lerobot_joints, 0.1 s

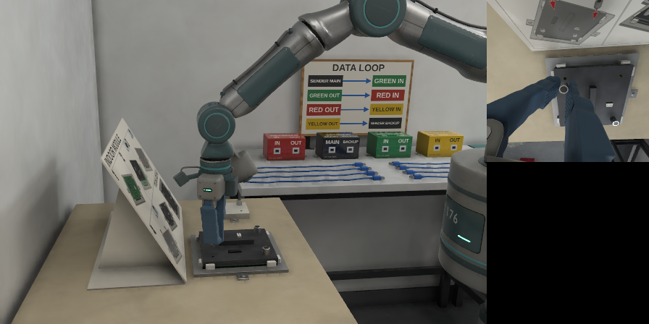R joints 2 62 70 0 48 -161, 718 -21 68, 0 0 -100, -36 -93 -1, 14. Torso joints 258. Base. Camera 822 932 498, -16 -95 -27, -99 16 2
{"j1.pos": 1.8, "j2.pos": 62.2, "j3.pos": 69.5, "j4.pos": 0.4, "j5.pos": 47.9, "j6.pos": -161.1, "grip.pos": 16, "t1.pos": 258.0, "forward.pos": 0.0, "left.pos": 0.0, "turn_left.pos": 0.0}

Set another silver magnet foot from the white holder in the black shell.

{"j1.pos": 1.9, "j2.pos": 63.4, "j3.pos": 68.7, "j4.pos": 0.4, "j5.pos": 47.5, "j6.pos": -161.2, "grip.pos": 13, "t1.pos": 258.0, "forward.pos": 0.2, "left.pos": -0.2, "turn_left.pos": 0.0}
